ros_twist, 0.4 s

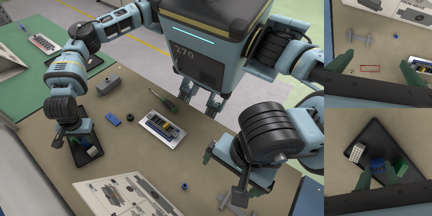R 607 -155 889, 1 -1 -100, 67 -74 1, 31. L 451 327 1067, 0 0 -100, 0 -100 0, 110. Base. Camera 656 293 1504, -47 -41 -78, -65 76 -1

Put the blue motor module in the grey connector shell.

right_twist: {linear: {x: -0.001, y: 0.001, z: 0.045}, angular: {x: 0.00, y: 0.00, z: 0.00}}
right_gripper: {position: 0.001}
left_twist: {linear: {x: 0.000, y: 0.000, z: 0.000}, angular: {x: 0.00, y: 0.00, z: 0.00}}
left_gripper: {position: 0.110}
cmd_vel: {linear: {x: 0.000, y: 0.000}, angular: {z: 0.000}}
